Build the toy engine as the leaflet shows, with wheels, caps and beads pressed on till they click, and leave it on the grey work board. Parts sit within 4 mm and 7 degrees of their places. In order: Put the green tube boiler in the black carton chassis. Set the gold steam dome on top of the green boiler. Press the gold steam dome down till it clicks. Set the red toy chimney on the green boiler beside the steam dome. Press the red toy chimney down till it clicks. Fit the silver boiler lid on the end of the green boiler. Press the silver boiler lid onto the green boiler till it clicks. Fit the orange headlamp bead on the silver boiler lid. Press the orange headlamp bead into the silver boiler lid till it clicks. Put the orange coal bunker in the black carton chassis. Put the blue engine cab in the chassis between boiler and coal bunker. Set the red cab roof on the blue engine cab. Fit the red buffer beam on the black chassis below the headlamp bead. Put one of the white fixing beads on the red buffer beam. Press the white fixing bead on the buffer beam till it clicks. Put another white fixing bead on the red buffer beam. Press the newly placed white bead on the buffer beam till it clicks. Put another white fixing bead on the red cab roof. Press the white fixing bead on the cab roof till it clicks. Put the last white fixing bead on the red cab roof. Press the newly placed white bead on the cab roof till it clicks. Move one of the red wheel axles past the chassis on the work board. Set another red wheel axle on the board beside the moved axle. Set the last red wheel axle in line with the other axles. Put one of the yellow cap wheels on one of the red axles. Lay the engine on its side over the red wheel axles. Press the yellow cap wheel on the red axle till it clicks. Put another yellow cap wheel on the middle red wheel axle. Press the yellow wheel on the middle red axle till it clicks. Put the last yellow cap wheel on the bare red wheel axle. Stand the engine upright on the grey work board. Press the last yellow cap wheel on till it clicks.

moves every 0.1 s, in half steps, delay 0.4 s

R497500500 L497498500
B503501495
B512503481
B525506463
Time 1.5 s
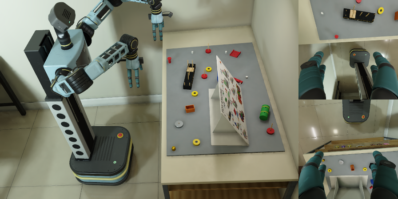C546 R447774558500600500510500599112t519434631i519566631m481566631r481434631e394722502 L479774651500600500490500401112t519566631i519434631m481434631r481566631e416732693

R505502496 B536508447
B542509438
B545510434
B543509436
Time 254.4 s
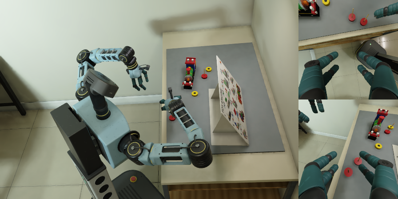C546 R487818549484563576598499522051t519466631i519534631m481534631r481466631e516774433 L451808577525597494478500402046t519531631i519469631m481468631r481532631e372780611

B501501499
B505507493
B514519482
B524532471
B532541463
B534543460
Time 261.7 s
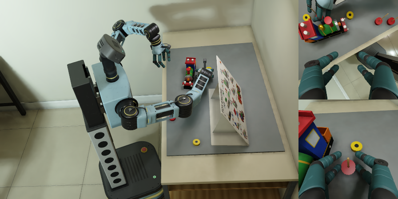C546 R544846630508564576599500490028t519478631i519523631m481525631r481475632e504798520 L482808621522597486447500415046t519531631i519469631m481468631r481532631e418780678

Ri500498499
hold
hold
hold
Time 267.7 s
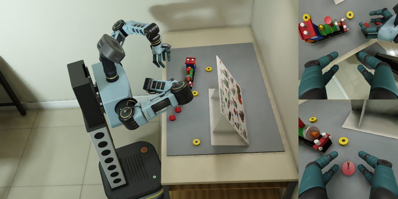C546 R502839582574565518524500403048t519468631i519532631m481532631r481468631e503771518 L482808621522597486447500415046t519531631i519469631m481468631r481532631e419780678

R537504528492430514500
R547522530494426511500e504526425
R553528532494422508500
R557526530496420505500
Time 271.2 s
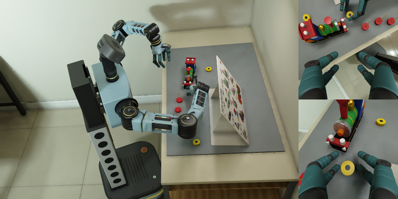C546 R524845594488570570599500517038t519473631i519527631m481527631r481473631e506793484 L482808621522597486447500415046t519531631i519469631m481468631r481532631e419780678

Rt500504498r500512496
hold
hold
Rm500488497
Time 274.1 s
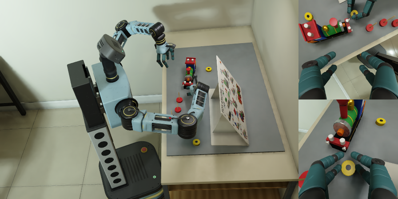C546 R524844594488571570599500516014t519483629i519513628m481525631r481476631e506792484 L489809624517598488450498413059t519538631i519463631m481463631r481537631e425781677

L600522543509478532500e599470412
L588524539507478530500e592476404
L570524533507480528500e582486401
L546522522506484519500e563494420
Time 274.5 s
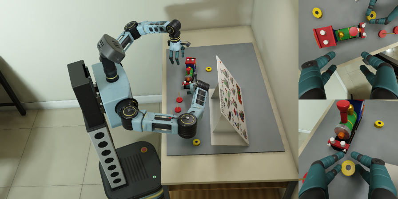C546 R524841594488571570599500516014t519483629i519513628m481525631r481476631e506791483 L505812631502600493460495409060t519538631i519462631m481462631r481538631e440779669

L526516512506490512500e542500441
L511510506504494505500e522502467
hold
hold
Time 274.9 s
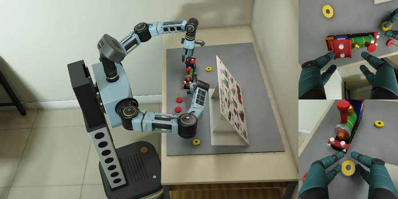C546 R524841594488571570599500516014t519483629i519513628m481525631r481476631e506791483 L520816638483598495473491404060t519538631i519462631m481462631r481538631e455775655

hold
hold
hold
hold
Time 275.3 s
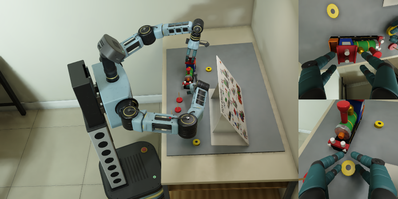C546 R524841594488571570599500516014t519483629i519513628m481525631r481476631e506791483 L523818640477597496478491403060t519538631i519462631m481462631r481538631e460775648

hold
hold
L497498500
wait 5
L496500499
hold
hold
hold
hold
L497502500
L496504502
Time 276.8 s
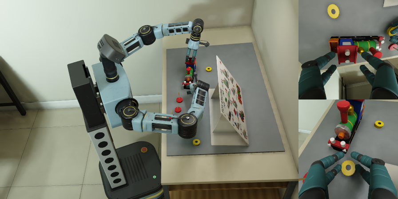C546 R524841594488571570599500516014t519483629i519513628m481525631r481476631e506791483 L524818640478597496478491403060t519538631i519462631m481462631r481538631e460775648

L496508502
L494514501
L494522501
L494530501
L497536500
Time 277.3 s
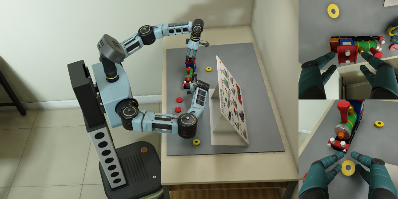C546 R524841594488571570599500516014t519483629i519513628m481525631r481476631e506791483 L523819640478597496478491403060t519538631i519462631m481462631r481538631e460775648

L497540500
L498542499
L497538498t500494500i500506500m500506500r500494500
L496530499t500488500i500512500m500512500r500488500
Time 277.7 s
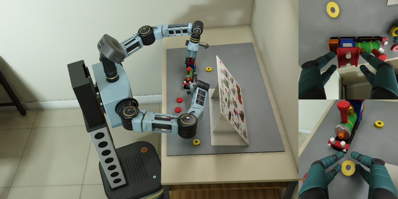C546 R524841594488571570599500516014t519483629i519513628m481525631r481476631e506791483 L523823641478597496478491403060t519538631i519462631m481462631r481538631e459777649

L496520499t500488500i500512500m500512500r500488500
L497512500t500489500i500512500m500512500r500488500
Lt500497499i500505499m500505499r500494499
Lt500492497i500512497m500512497r500487496
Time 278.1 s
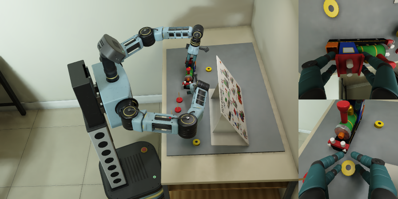C546 R524841594488571570599500516014t519483629i519513628m481525631r481476631e506791483 L523829640478597496478491403055t519536631i519464631m481464631r481536631e459780650

Lt500488496i500520494m500519494r500480494
Lr500480494
hold
hold
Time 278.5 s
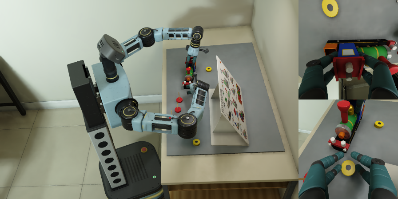C546 R524841593488571570599500516014t519483629i519513628m481525631r481476631e506791483 L523831640478597496478491403040t519528631i519471631m481472631r481528632e459781651

hold
hold
hold
hold
hold
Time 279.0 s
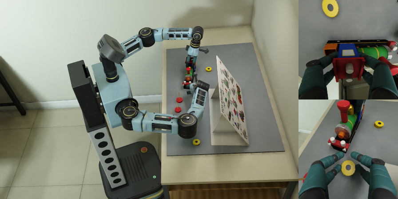C546 R524841594488571570599500516014t519483629i519513628m481525631r481476631e506791483 L523831641478597496478492403038t519527630i519473631m481473631r481527631e459781651

hold
hold
hold
hold
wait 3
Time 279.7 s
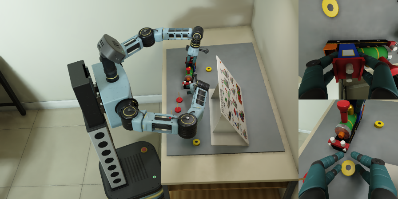C546 R524841594488571570599500516014t519483629i519513628m481525631r481476631e506791483 L523832641478597496478491403038t519527630i519473631m481473631r481527631e459781651

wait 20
R498484489
R498466476498500499500e496478479
R498436453496500499500
R498412433494502498500
R497390420493502500500
R496380412491502498500 L498498499
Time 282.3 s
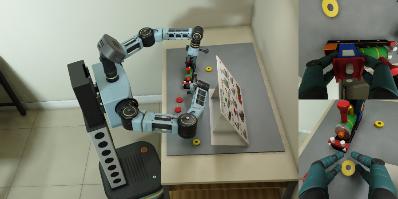C546 R524841593488571570599500517014t519483629i519513628m481525631r481476631e506791483 L523832641478597496478491403038t519527630i519473631m481473631r481527631e459781651

R497374408490500500500 L498494499
R496372405488500499500e465450446 L498488499
R496370405488500499500 L496480499
R496370405488502499500 L496470499
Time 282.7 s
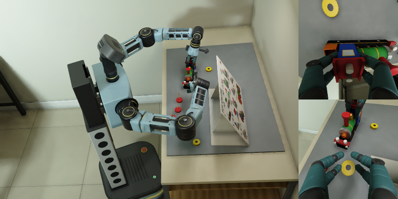C546 R524828584489572568599500516014t519483629i519513628m481525631r481476631e503785475 L523832641478597496478491403038t519527630i519473631m481473631r481527631e459781651

R495372406488502499500 L494462501
R496376409490502500500 L494456501
R498386416490500500500 L496454499
R497400428 L496454499
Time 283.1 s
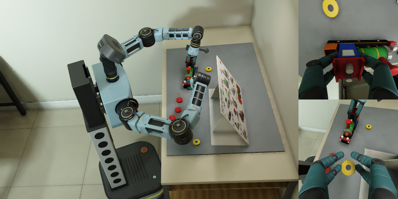C546 R525808569491576564599500515014t519483629i519513628m481525631r481476631e497777465 L523830641478597496478491403038t519527630i519473631m481473631r481527631e459781651

R497426448494500501500 L498456499
R496452465 L498460499
R498476483497500500500 L500468500
R498490493 L497478500
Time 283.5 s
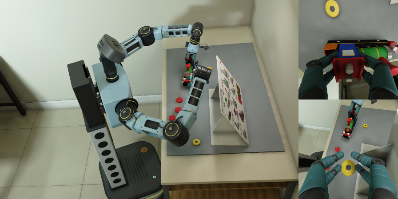C546 R524788554492579560599499513014t519483629i519513628m481525631r481476631e492772459 L523824641478597496478491403038t519527630i519473631m481473631r481527631e459778650

hold
L497494500
hold
hold
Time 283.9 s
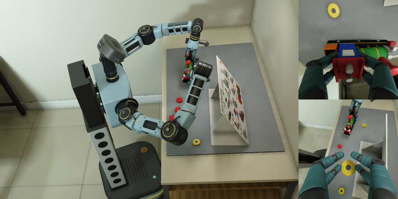C546 R524779547492581559599500513014t519483629i519513628m481525631r481476631e491770458 L523817640478597496478491403038t519527630i519473631m481473631r481527631e459775649

hold
B500499501
B498496509
B494490525
B489482543
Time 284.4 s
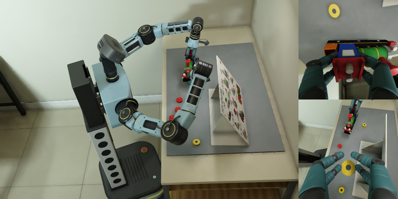C546 R524778547492581558599500513014t519483629i519513628m481525631r481476631e491769459 L523816640478597496478491403038t519527630i519473631m481473631r481527631e459774648

B486475557
B484471565
B484470568
B485472566
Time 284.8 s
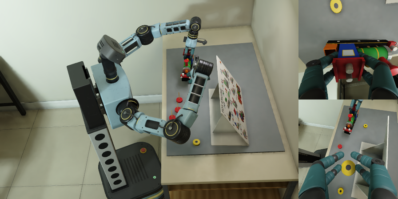C546 R524778550489581558598500518014t519483629i519513628m481525631r481476631e493769459 L519816643478597495482491402038t519527630i519473631m481473631r481527631e456774648

B486475559
B489480547
B493487530
B497495512
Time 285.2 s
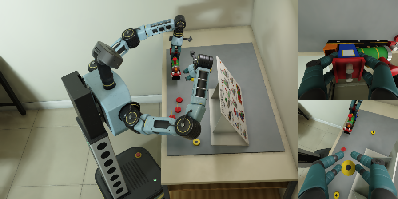C546 R520778558479581555593500536014t519483629i519513628m481525631r481476631e506769464 L497816649479597491501492400038t519527630i519473631m481473631r481527631e436774643

hold
hold
R496498499
hold
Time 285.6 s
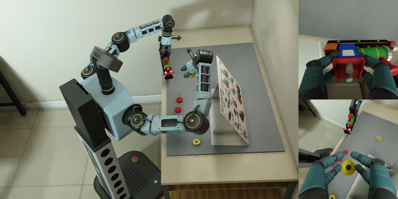C546 R517778563472581552588500547014t519483629i519513628m481525631r481476631e516769469 L483816651481597489513492401038t519527630i519473631m481473631r481527631e421774636

hold
hold
hold
hold
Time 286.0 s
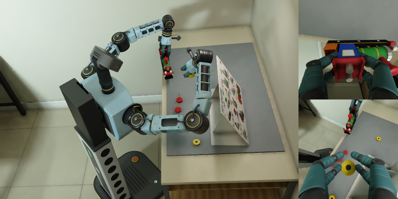C546 R517778564472581552588500547014t519483629i519513628m481525631r481476631e516769469 L483816651480597489513491401038t519527630i519473631m481473631r481527631e421774636

hold
hold
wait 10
Lt500490498i500519494r500481494
hold
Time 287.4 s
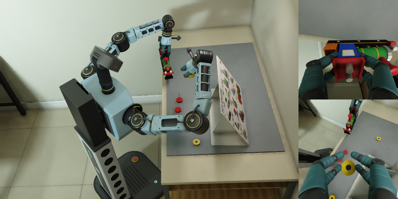C546 R517778564472581552588500547014t519483629i519513628m481525631r481476631e516769469 L483816651480597489513491401038t519527630i519473631m481473631r481527631e421774636

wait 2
R497508498 L499500494500502497500
R497522498 L503502490499506494500
R497544498 L508506483501510488500
R498564496 L512508477502514484500
R498580496 L519510472501518478500
R496588495 L524510465500522473500
R498592493500502500500 L526510465500524467500
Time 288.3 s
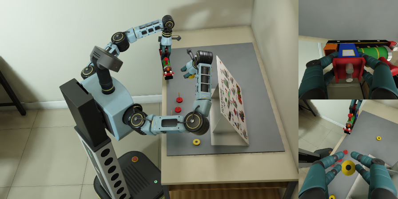C546 R517780564472581552588500547014t519483629i519513628m481525631r481476631e516770469 L484816650482598489511491401038t519527631i519473630m481473631r481527631e420774637

R498590493 L527508468499526464500
R496584495 L526504469498526463500
R496572495 L523500470496524462500
R498554496 L521496468494524461500
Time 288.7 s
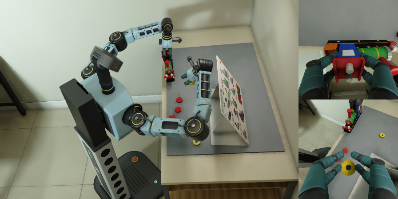C546 R517793563472581552588500547014t519483629i519513628m481525631r481476631e516775465 L488818646493599492499492400038t519527631i519473630m481473631r481527631e417775639

R498536496 L518494466493522460500
R497520498 L514492465490522460500
L509492462490522460500
L506492459489520462500
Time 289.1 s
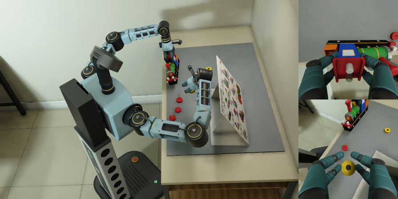C546 R517807562473581552589500546014t519483629i519513628m481525631r481476631e515780461 L493819641512599491484493402038t519527631i519473630m481473631r481527631e411777643

L502490454489520462500
L500488450486518462500
L496488445486518462500
L492488441484518461500
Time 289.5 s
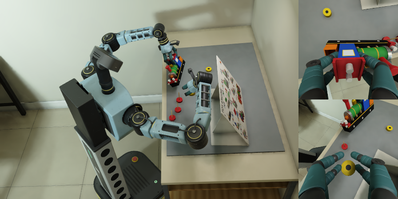C546 R516810562473581552589500546014t519483629i519513628m481525631r481476631e514781460 L496818635532593484470494405038t519527631i519473630m481473631r481527631e404781647

L488490436483518462500
L483492430482518461500
L479492424479518462500
L474494421479516462500
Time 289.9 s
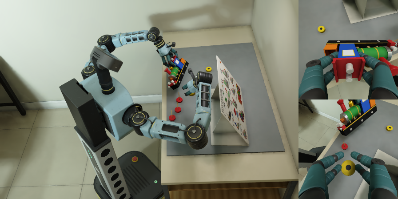C546 R516810562473581552589500546014t519483629i519513628m481525631r481476631e514781460 L497816626549583474459496409038t519527631i519473630m481473631r481527631e396785650

L470498417478516463500
L466504415478514463500e451532498
L463508412478514463500e450532497
Re500494503 L459516414476512465500
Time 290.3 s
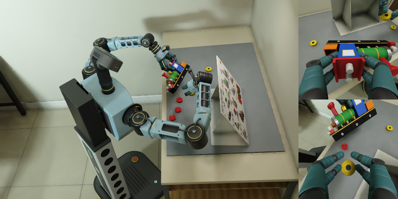C546 R516810562473581552589500546014t519483629i519513628m481525631r481476631e514781460 L495815615563568461450497414038t519527631i519473630m481473631r481527631e387791651

L457524418477510468500
L458534426477506470500
L461540436480504473500
L466542449482502477500
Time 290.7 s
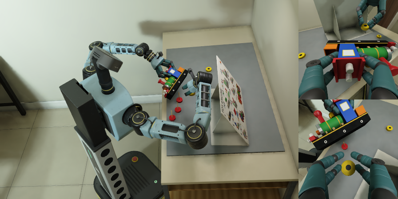C546 R516810562473581552589500546014t519483629i519513628m481525631r481476631e514781460 L490815601571548449443499418038t519527631i519473630m481473631r481527631e379796651

L472538464487502480500
L480530477
L485520486495500494500
L492512494497500498500
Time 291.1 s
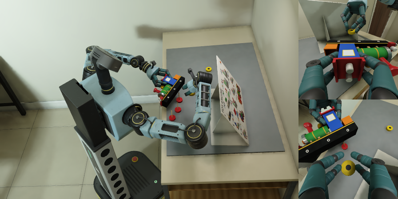C546 R516810562473581552589500546014t519483629i519513628m481525631r481476631e514781460 L484820589576529442440499420038t519527631i519473630m481473631r481527631e372802650

L495504496
L498500499
hold
hold
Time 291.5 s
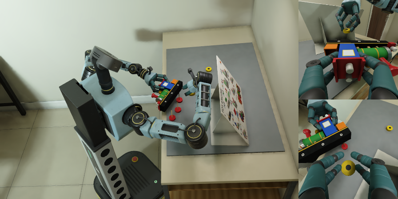C546 R516810562473581552589500546014t519483629i519513628m481525631r481476631e514781460 L481825585578521441439500420038t519527631i519473630m481473631r481527631e368808648

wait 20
L498500499498500499500
L498502499
L500504500496498499500
L500504500
L500506500496498499500
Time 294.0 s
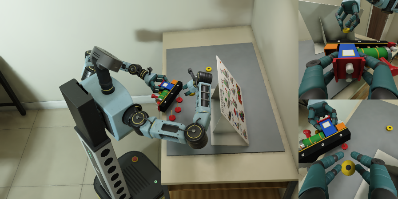C546 R516810562473581552589500546014t519483629i519513628m481525631r481476631e514781460 L481825585578521441439500421038t519527631i519473630m481473631r481527631e367808647

L500504500
L500504500
hold
L498504499
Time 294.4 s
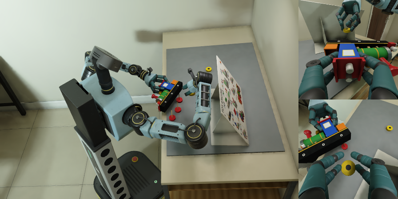C546 R516810562473581552589500546014t519483629i519513628m481525631r481476631e514781460 L481826585578520441440498420038t519527631i519473630m481473631r481527631e367810647

L498506499
L498510499
L498510499
L498510499
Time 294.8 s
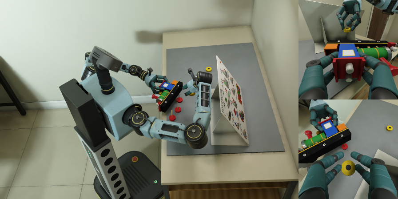C546 R516810562473581552589500546014t519483629i519513628m481525631r481476631e514781460 L481827585578519441440498420038t519527631i519473630m481473631r481527631e367811646

L498510499
L498508499
hold
L498502499
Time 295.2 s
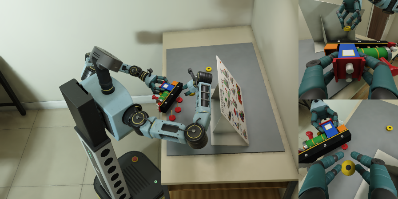C546 R516810562473581552589500546014t519483629i519513628m481525631r481476631e514781460 L481829585578519441440498420038t519527631i519473630m481473631r481527631e367812646

hold
hold
hold
hold
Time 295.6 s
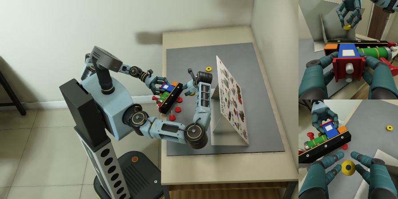C546 R516810562473581552589500546014t519483629i519513628m481525631r481476631e514781460 L481830585578519441440498420038t519527631i519473630m481473631r481527631e367813646

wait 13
L498502499
L498506499499500502500
L498510499
L498510499
L497512500
L497512500
L497514500
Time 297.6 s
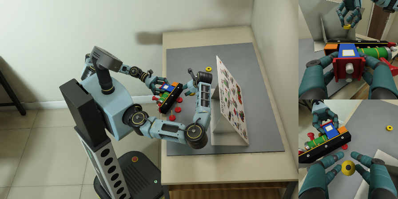C546 R516810562473581552589500546014t519483629i519513628m481525631r481476631e514781460 L481831585578519441440498420038t519527631i519473630m481473631r481527631e367813645

L498514499
L498512499
L498512499
L498512499
